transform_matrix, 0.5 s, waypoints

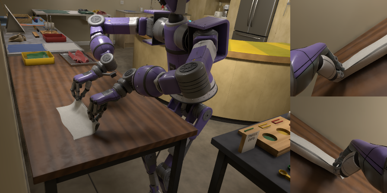R 507 -101 934, 32 0 -95, 95 1 32, 0, tips 15 35 125, 24 49 125, 6 50 126, -10 44 55. L 507 109 934, 33 1 -94, -94 -1 -33, 0, tips 14 -33 126, 23 -46 124, 7 -48 126, -11 -43 56. Base. Camera 780 883 1409, -50 -76 -41, -85 52 8
right matrix: -0.009 0.947 0.321 0.507 1.000 0.009 0.001 -0.101 -0.002 0.321 -0.947 0.934; gripper: 0.000; thumb: 0.015 0.035 0.125; index: 0.024 0.049 0.125; middle: 0.006 0.050 0.126; ring: -0.010 0.044 0.055
left matrix: 0.012 -0.944 0.331 0.507 -1.000 -0.010 0.006 0.109 -0.003 -0.331 -0.944 0.934; gripper: 0.000; thumb: 0.014 -0.033 0.126; index: 0.023 -0.046 0.124; middle: 0.007 -0.048 0.126; ring: -0.011 -0.043 0.056
base: 0.000 0.000 0.000

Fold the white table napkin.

right matrix: -0.010 0.941 0.340 0.477 1.000 0.010 0.001 -0.102 -0.002 0.340 -0.941 0.910; thumb: 0.016 0.049 0.121; index: 0.023 0.044 0.123; middle: 0.006 0.044 0.123; ring: -0.010 0.043 0.056
left matrix: 0.012 -0.937 0.349 0.477 -1.000 -0.011 0.005 0.109 -0.001 -0.349 -0.937 0.910; thumb: 0.016 -0.049 0.121; index: 0.022 -0.042 0.122; middle: 0.006 -0.041 0.122
